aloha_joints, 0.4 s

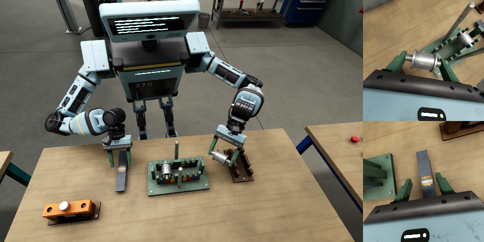R joints 74 43 -52 130 -147 102 68, 504 -209 68, 60 -6 -80, -11 -99 0, 62. L joints 96 48 -57 99 -101 67 -7, 619 195 161, 47 -48 -74, -77 -63 -8, 82. Torso joints 405. Base. Camera 919 -72 797, -62 19 -76, 25 97 4
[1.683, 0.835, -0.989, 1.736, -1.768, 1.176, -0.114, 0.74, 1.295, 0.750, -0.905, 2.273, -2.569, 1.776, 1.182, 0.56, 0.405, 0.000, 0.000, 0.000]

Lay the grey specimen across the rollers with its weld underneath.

[1.716, 0.726, -0.990, 1.644, -1.619, 1.243, -0.418, 0.65, 1.294, 0.751, -0.905, 2.274, -2.569, 1.776, 1.182, 0.56, 0.405, 0.000, 0.000, 0.000]
